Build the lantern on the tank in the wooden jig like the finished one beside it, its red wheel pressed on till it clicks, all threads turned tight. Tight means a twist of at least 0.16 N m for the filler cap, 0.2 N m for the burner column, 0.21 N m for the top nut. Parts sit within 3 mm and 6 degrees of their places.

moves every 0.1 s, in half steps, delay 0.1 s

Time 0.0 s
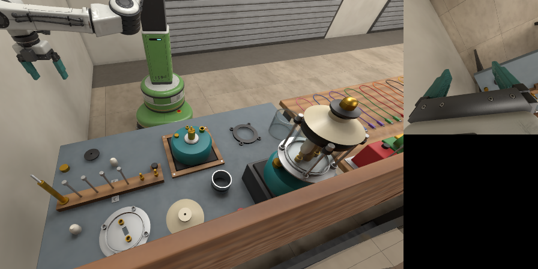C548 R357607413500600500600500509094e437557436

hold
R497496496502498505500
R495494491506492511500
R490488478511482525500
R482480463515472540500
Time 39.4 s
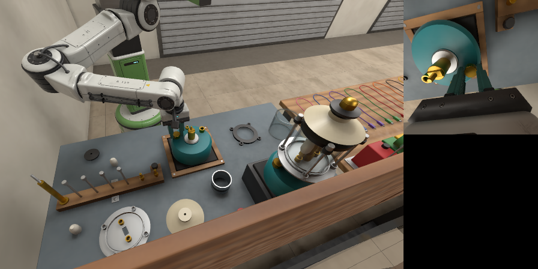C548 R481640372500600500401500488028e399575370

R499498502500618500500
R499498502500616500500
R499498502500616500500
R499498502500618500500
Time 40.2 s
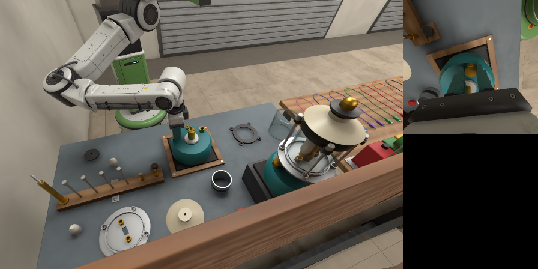C548 R481640372499600500487500599030e400591375

hold
R500500500
hold
hold
hold
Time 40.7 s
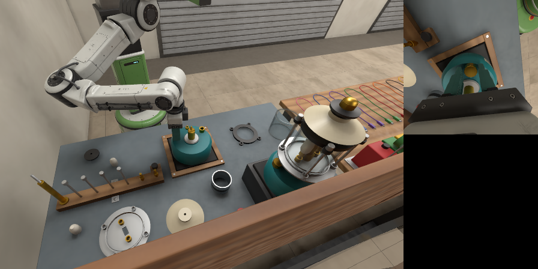C548 R482640372499600500489500599036e400591375

hold
R499500502500454500500
R499500502500406500500
R500498500500384500500
R500498500500382500500
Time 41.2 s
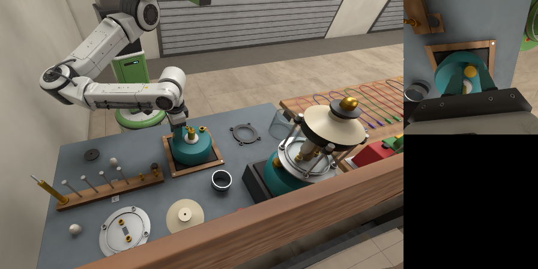C548 R481640372499600500440500580036e399585373

R500500500500380500500
R500500500500380500500e496464489
R500498500500382500500
R499498502500382500500
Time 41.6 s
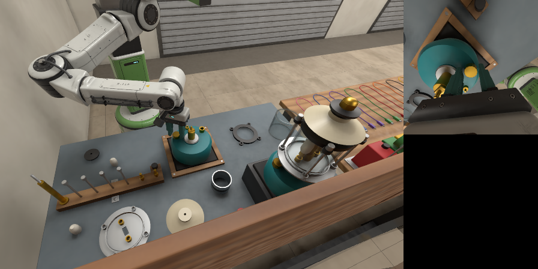C548 R481640372500600499402500517036e399578371

R499500502500382500500
R500500500500382500500
R500498500502380501500e503472493
R498498499500380500500
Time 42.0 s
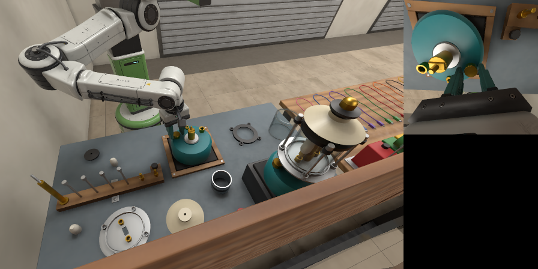C548 R481640372500600499430499429036e400569368

R500500500500382500500
R500498500500382500500
R500498500500382500500
R500500500500382500500e504476495
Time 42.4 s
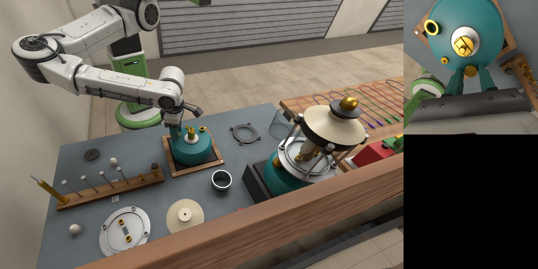C548 R481640372500600499507499400036e401562367

R500500500500380500500
R500500500500380500500
R500498500500382500500
R500498500500382500500e509482495
